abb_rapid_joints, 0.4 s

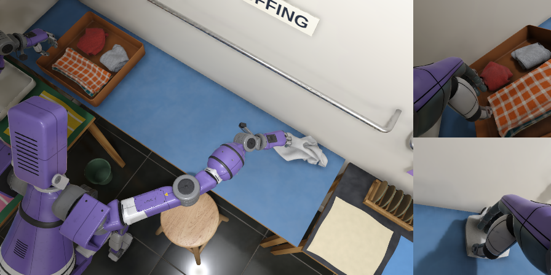R joints 126 48 -94 34 47 -41 58, 735 -614 805, 25 -27 -93, 62 -69 37, 30, tips 15 25 124, 21 70 125, 4 70 125, -12 70 122. L joints 125 78 -63 95 83 -69 12, 584 416 928, 14 -2 -99, -99 9 -14, 30, tips 15 -24 124, 21 -70 125, 4 -69 125, -13 -70 122. Torso joints 217. Base. Camera 156 -570 2126, 31 16 -93, 49 -87 1
T_ROB_R: MoveAbsJ [126.0,47.6,-94.4,34.2,47.4,-41.0,58.2], vmax, fine, tool0;
T_ROB_R: g_MoveTo 29.9;
T_ROB_R: Set_thumb [15.3,24.6,124.2];
T_ROB_R: Set_index [21.1,69.6,125.2];
T_ROB_R: Set_middle [4.0,69.5,125.5];
T_ROB_R: Set_ring [-12.4,70.0,122.0];
T_ROB_L: MoveAbsJ [125.2,78.4,-63.2,95.4,82.7,-68.9,11.9], vmax, fine, tool0;
T_ROB_L: g_MoveTo 30.4;
T_ROB_L: Set_thumb [15.0,-24.0,124.4];
T_ROB_L: Set_index [21.1,-69.5,125.2];
T_ROB_L: Set_middle [3.8,-69.3,125.0];
T_ROB_L: Set_ring [-12.8,-70.0,121.8];
Set_torso [216.9];
Set_base [0.0,0.0,0.0];

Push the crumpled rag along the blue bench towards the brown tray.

T_ROB_R: MoveAbsJ [125.7,47.0,-94.2,32.6,47.9,-40.4,57.4], vmax, fine, tool0;
T_ROB_R: g_MoveTo 30.2;
T_ROB_R: Set_thumb [15.1,23.5,124.4];
T_ROB_R: Set_index [20.8,70.1,125.5];
T_ROB_R: Set_middle [4.1,70.0,125.1];
T_ROB_L: g_MoveTo 30.8;
T_ROB_L: Set_thumb [14.8,-23.8,124.1];
T_ROB_L: Set_index [21.0,-69.7,124.7];
T_ROB_L: Set_middle [3.8,-69.3,125.1];
T_ROB_L: Set_ring [-13.0,-69.6,121.8];
Set_base [-0.1,-0.1,0.0];
